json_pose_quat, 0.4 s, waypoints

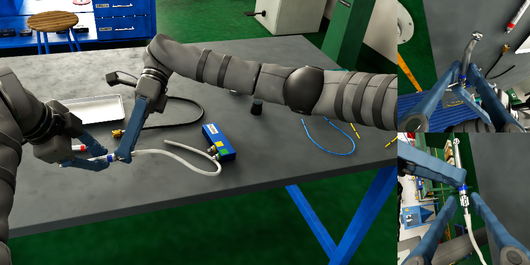R 628 -50 100, -26 82 -51, 43 -37 -82, 29. L 655 -5 101, -3 -54 -84, 75 -57 34, 14. Camera 206 290 588, 44 -64 -63, -80 -60 4
{"right": {"position": [0.628, -0.050, 0.100], "rotation": [0.495, -0.828, -0.262, 0.003], "gripper": 0.029}, "left": {"position": [0.655, -0.005, 0.101], "rotation": [0.253, 0.876, 0.389, -0.131], "gripper": 0.014}}

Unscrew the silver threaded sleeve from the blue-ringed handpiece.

{"right": {"position": [0.628, -0.050, 0.099], "rotation": [0.507, -0.824, -0.254, 0.009], "gripper": 0.001}, "left": {"gripper": 0.000}}
